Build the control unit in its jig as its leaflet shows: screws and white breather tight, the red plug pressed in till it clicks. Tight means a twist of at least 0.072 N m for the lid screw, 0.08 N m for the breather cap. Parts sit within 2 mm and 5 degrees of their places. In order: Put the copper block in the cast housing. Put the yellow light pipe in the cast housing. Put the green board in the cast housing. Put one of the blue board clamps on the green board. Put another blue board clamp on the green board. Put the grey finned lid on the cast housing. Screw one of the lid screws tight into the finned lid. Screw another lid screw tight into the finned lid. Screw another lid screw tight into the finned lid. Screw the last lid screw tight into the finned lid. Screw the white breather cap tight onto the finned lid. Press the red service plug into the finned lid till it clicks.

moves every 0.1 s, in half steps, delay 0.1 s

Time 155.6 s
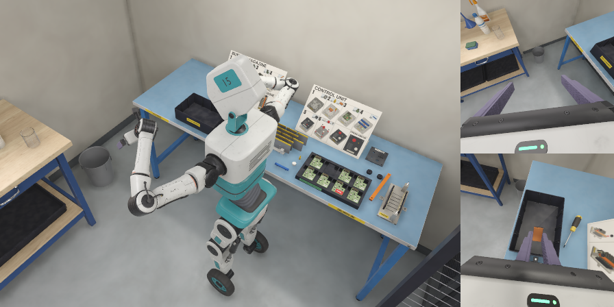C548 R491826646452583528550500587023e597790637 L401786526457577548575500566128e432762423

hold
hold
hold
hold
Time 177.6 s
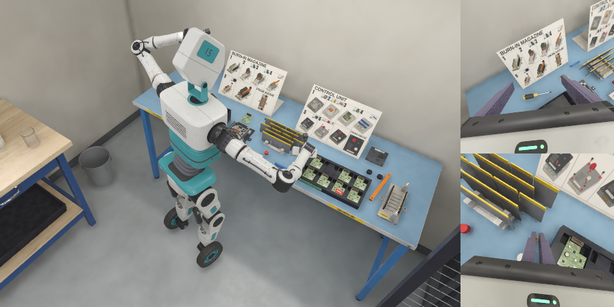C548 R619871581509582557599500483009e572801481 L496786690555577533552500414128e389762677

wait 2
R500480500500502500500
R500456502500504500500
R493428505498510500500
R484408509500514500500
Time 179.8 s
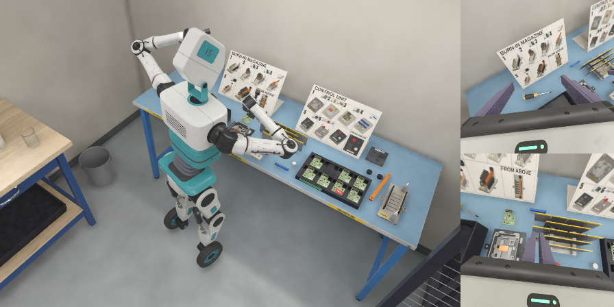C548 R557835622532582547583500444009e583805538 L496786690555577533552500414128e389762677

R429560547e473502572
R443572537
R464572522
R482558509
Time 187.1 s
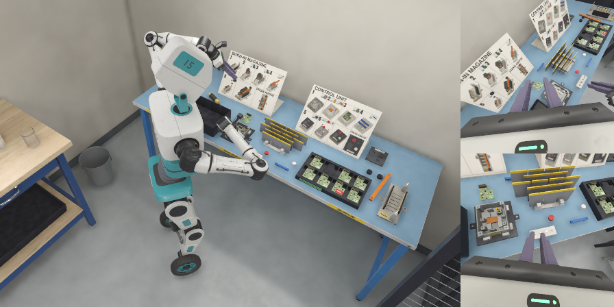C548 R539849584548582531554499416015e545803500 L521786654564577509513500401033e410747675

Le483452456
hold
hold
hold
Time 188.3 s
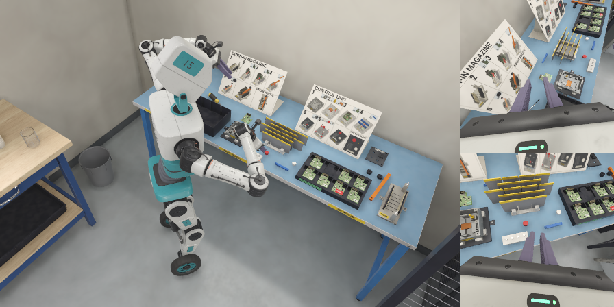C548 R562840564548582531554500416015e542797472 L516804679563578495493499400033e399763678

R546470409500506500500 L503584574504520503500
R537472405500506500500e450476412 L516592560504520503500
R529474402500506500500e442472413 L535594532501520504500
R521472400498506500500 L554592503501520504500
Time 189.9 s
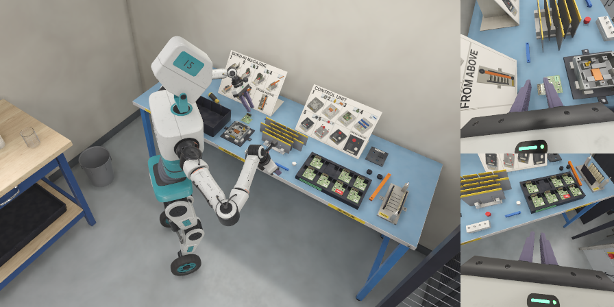C548 R573826515550582527547500412015e509786429 L551861671548582469445500416033e444812682

hold
hold
hold
L500500502
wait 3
L500514498
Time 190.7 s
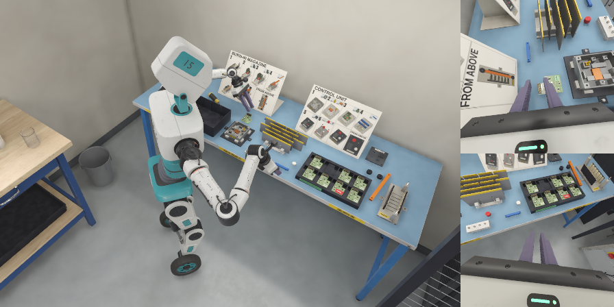C548 R573826515550582527547500412015e509786430 L550861671548582469446500416033e444812682

L501528496500502500500
L501534496
L500532498
L498524500
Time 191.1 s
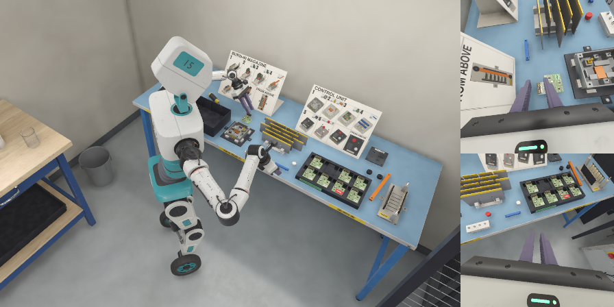C548 R573826515550582527547500412015e509786430 L551866671548582468445500417033e444814682

L500516500
L500512500
L500510500
L500506500
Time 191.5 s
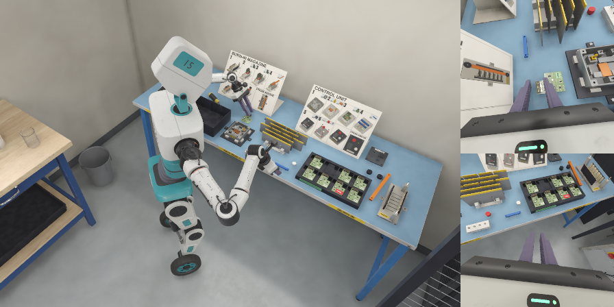C548 R573826515550582527547500412015e509786429 L550870670548582468445500417033e444815681

hold
hold
L500500500500500502466
hold
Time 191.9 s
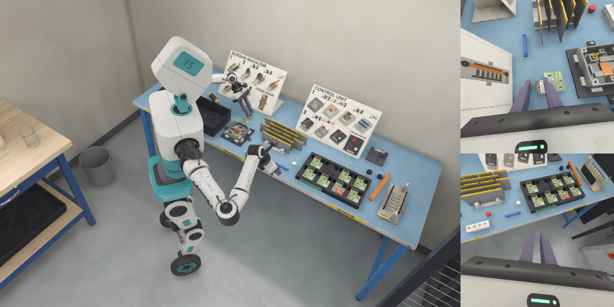C548 R573826515550582527547500412015e509786429 L550871670548582468445500417033e444816681

hold
hold
hold
hold
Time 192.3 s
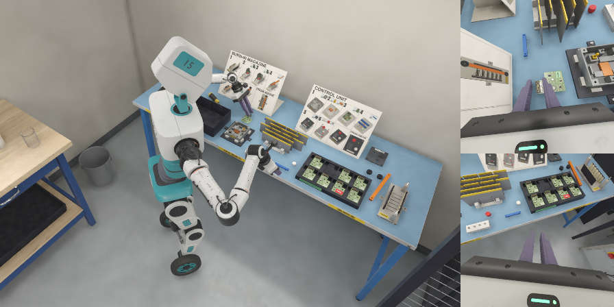C548 R573826515550582527547500412015e509786429 L550871670547582468445500417016e444816681

hold
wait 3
L498478498
L495456491
L484440465
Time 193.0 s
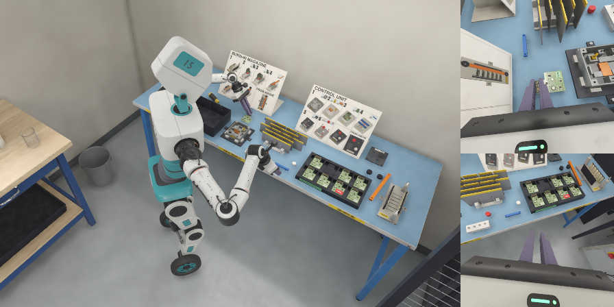C548 R573826515550582527547500412015e509786429 L550869670547582468445499417010e444815681

L470436436500502500500
L459444418
L455458407
L454470403
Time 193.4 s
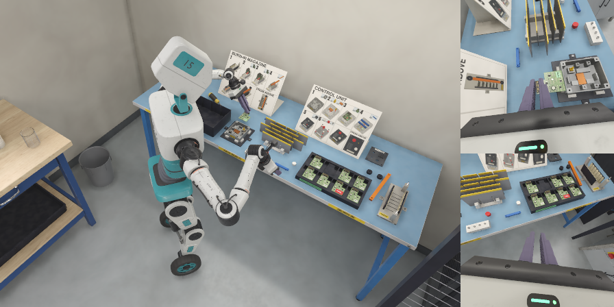C548 R573826515550582527547500412015e509786430 L545856658548582469445501417010e438810684

L456482405
L464506427498502500500
L476524453
L490520478
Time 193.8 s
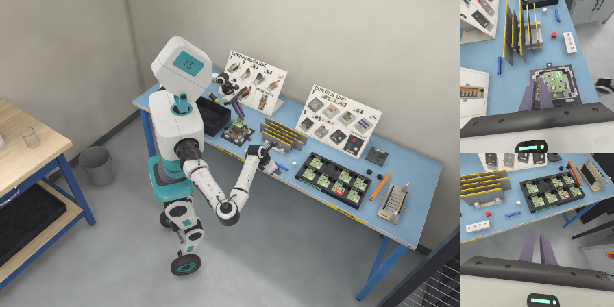C548 R573826515550582527547500412015e509786430 L535853639548582469445501417010e433807685

hold
L500500498
hold
L500502500
L500510502
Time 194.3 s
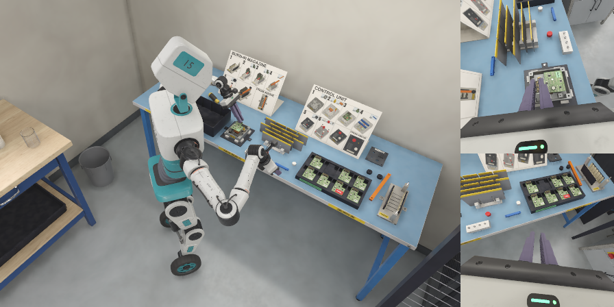C548 R573826515550582527547500412015e509786430 L534855636548582468444500417010e432808685

L500518502
L500520502
L500520500
L500516500
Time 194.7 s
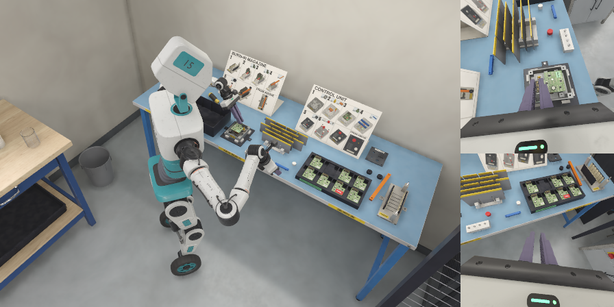C548 R573826515550582527547500412015e509786429 L534858636548582468444500417010e432809685

L500512500
L500510500
L500510500
L500510500
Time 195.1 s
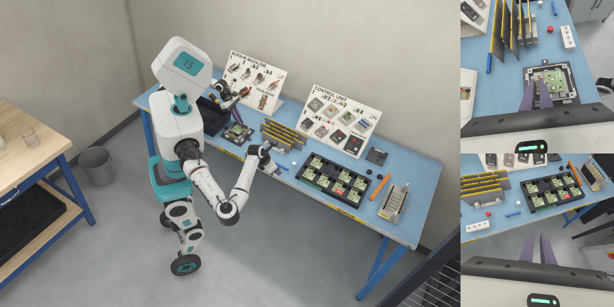C548 R573826515550582527547500412015e509786429 L534862636548582468444500417010e431810684

L500510500
L500510500
L500510500
hold
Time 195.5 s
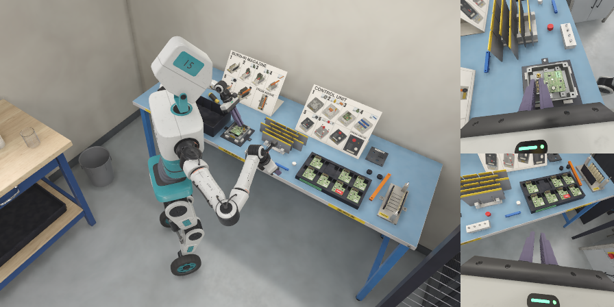C548 R573826515550582527547500412015e509786429 L534864636548582468444500417010e431810684

hold
hold
L500504500
L500506500
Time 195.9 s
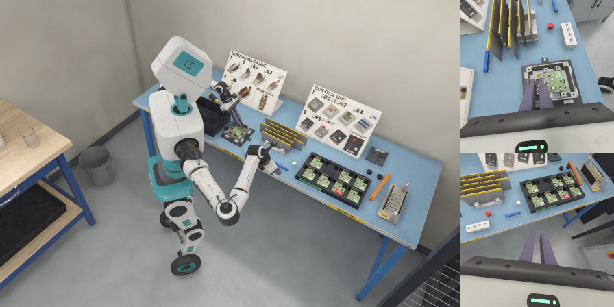C548 R573826515550582527547500412015e509786429 L534865636548582468444500417010e431810684

L500508500
L500508500500500500515
L500506500500500500506
hold
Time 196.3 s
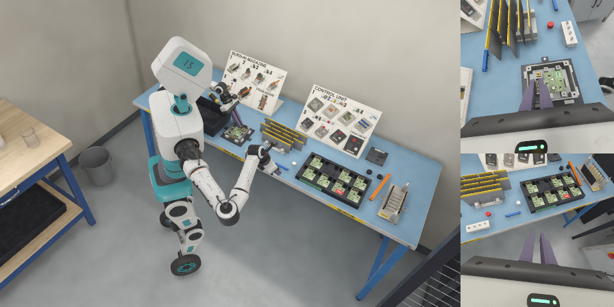C548 R573826515550582527547500412015e509786429 L534866636548582468444500417010e431811684

hold
L500500500
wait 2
L500484500
L502466500
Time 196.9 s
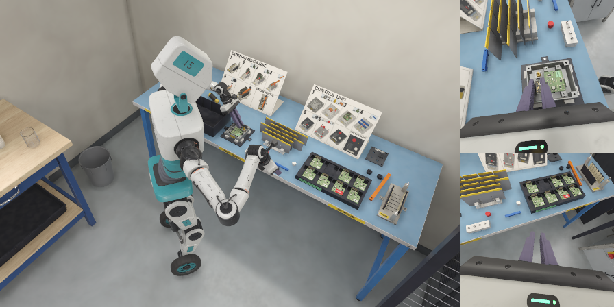C548 R573826515550582527547500412015e509786429 L534866636547582468444500417016e431811684

L510442504
L523424510
L548428518
L572442529500500500518
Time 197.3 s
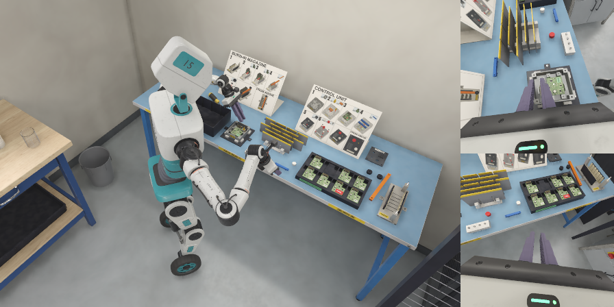C548 R573826515550582527547500412015e509786430 L537852638548582468444500417016e434809685

L588464533
L595480537
L597492539
L596502541
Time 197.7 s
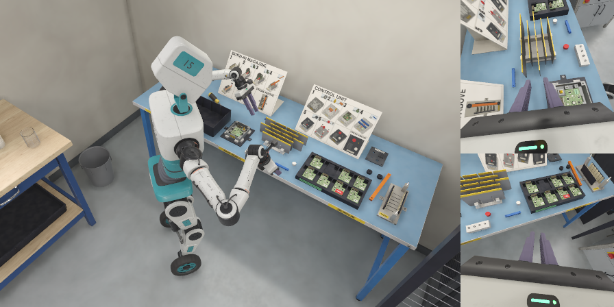C548 R573826515550582527547500412015e510786430 L557845645547582467444499417034e452812681

L593516538
L589528536
L579548534
L566564530
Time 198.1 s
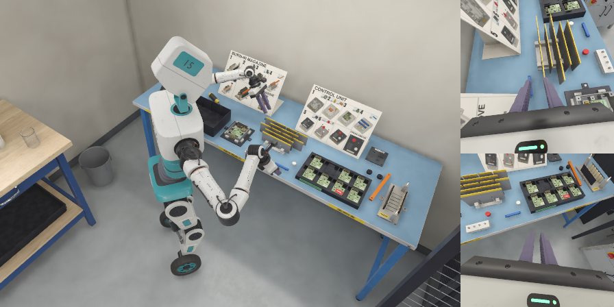C548 R573826515550582527547500412015e510786430 L577849653547582467443499418034e470811673

L539568519
L519558509
L505536507
L501512504
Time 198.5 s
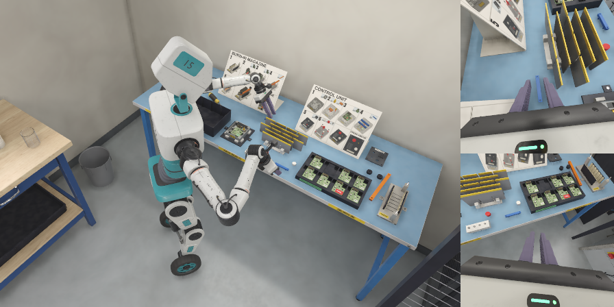C548 R573826515550582527547500412015e510786430 L584862656547582467444499417034e479813667

hold
L500502500
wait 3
L500502500
hold
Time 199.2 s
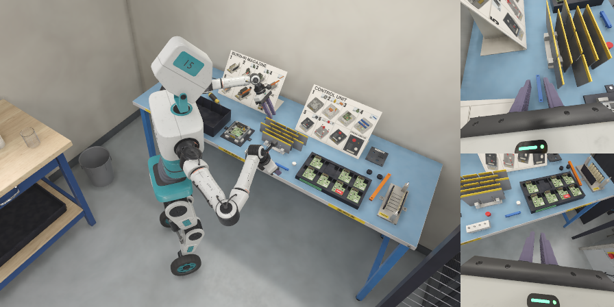C548 R573826515550582527547500412015e509786429 L584862656548582468444500417034e478813666

hold
hold
L500512498
L499524496
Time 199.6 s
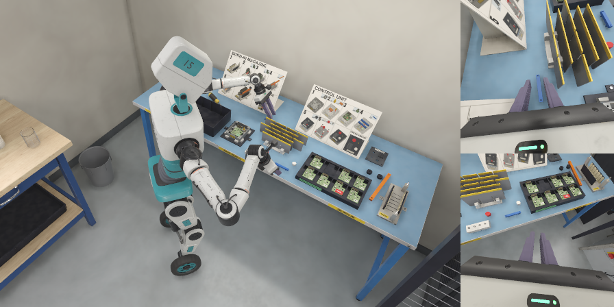C548 R573826515550582527547500412015e509786429 L585863656548582468444500417034e478813666

L498530498
L500528500
L500524500
L500518500
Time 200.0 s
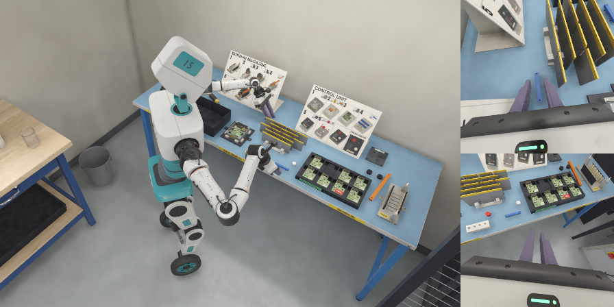C548 R573826515550582527547500412015e509786429 L584869656548582468444500417034e478816665

L500514500
L500514500
hold
hold
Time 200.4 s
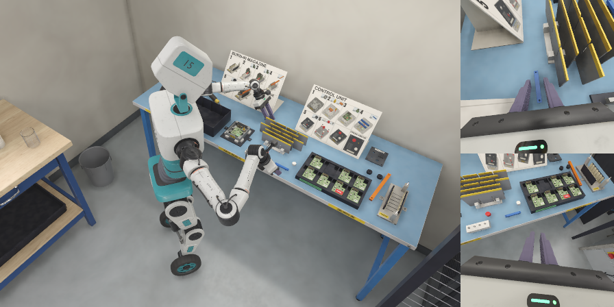C548 R573826515550582527547500412015e509786429 L584872656548582468444500417034e478817665

L500500500500500500466
hold
hold
hold
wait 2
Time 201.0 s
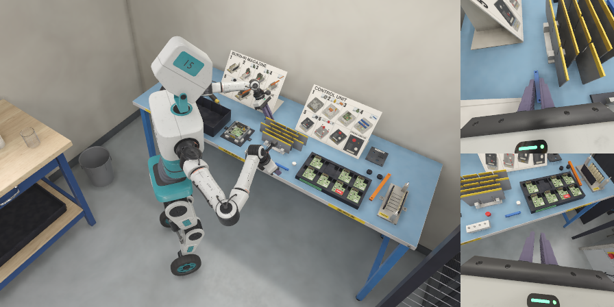C548 R573826515550582527547500412015e509786430 L584872656548582468444500417011e478817665

hold
hold
L498480502
L489460502
L462448510
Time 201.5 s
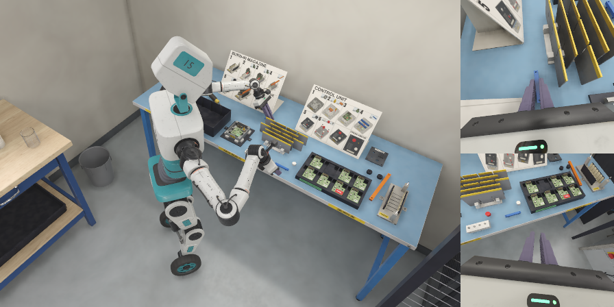C548 R573827515550582527547500412015e509786429 L584870656548582468444500417011e478817665

L433446515
L409458521
L399472519
L397480509
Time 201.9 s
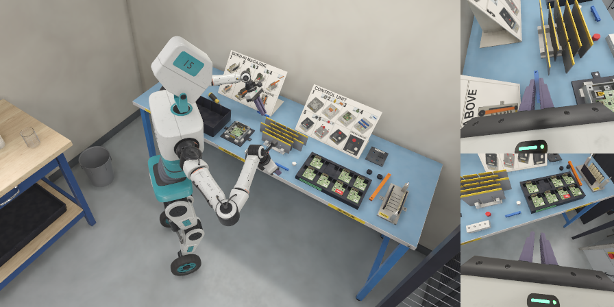C548 R573826515550582527547500412015e509786429 L565859660548582469445501417011e459815678

L397482494
L404482471
L414480447
L432482425
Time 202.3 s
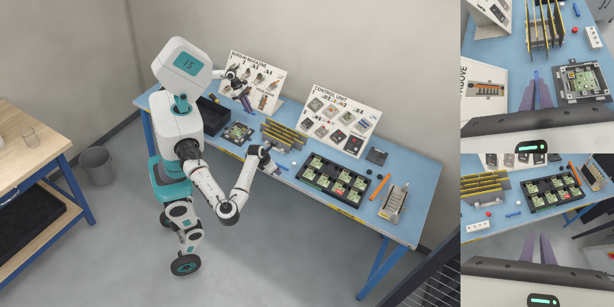C548 R573826515550582527547500412015e509786429 L547855656548582469445501417011e442811683

L446484412
L454492405
L459504406
L470520430
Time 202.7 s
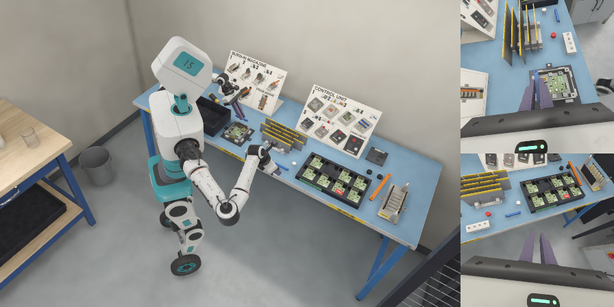C548 R573826515550582527547500412015e509786429 L535852637548582469444501417011e433807685

L481530456
L492522478
hold
hold
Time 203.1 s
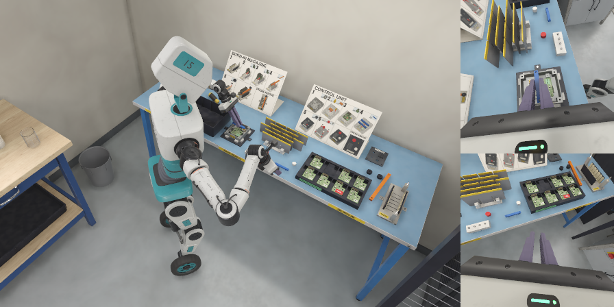C548 R573826515550582527547500412015e509786430 L531857629548582468444500417011e433810684

L502500500
L502502500
L500510500
L500518502
L502522502
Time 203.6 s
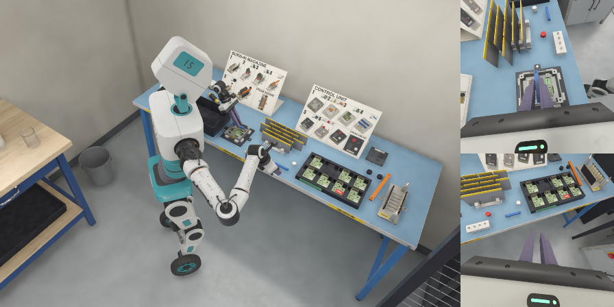C548 R573826515550582527547500412015e509786430 L531859629548582468444500417011e433810684

L500522500
L500518500
L500514500
L500514500
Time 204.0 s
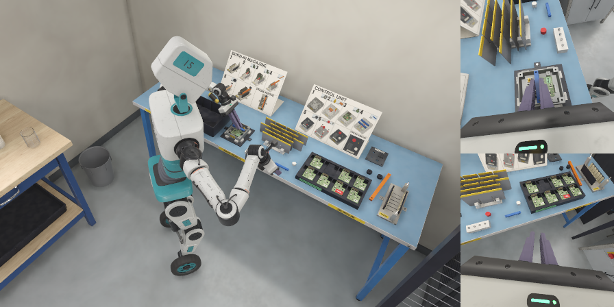C548 R573826515550582527547500412015e509786429 L532863629548582468444500417011e432812684

L500514500
hold
hold
hold
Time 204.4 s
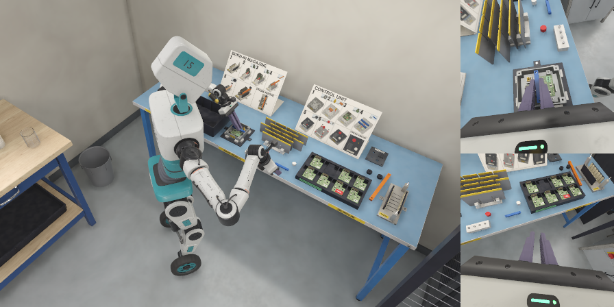C548 R573826515550582527547500412015e509786429 L532865629548582468444500417011e432812683

hold
hold
hold
L500498500
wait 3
L502502500
L502506500
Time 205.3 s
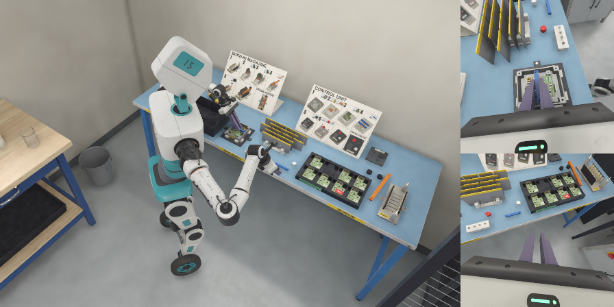C548 R573826515550582527547500412015e509786429 L532865629548582468444500417011e432812683

L500506500
L500506500500500500514
L500504500500500500506
hold
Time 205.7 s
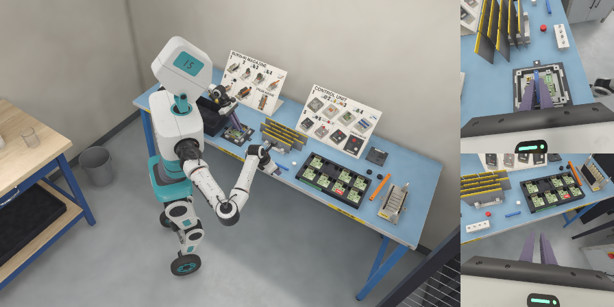C548 R573826515550582527547500412015e509786429 L532866629548582468444500417011e432812683

hold
hold
hold
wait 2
L500482500
